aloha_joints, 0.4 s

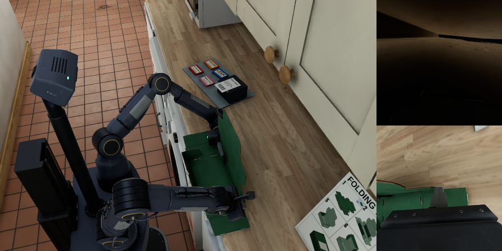R joints 6 18 4 109 -1 21 -3, 533 -202 57, 53 28 -80, 2 -95 -32, 0. L joints 19 56 15 77 52 79 53, 541 60 55, -10 -99 -7, 99 -10 0, 11. Torso joints 472. Base. Camera 233 -860 1164, 12 71 -69, 98 -21 -5
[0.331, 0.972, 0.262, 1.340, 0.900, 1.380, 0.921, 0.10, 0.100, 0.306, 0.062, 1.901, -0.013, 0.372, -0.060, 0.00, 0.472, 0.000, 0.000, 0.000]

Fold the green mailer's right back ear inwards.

[0.331, 0.970, 0.262, 1.342, 0.899, 1.380, 0.919, 0.00, -0.073, 0.381, -0.035, 1.866, -0.093, 0.324, 0.096, 0.00, 0.472, 0.000, 0.000, 0.000]
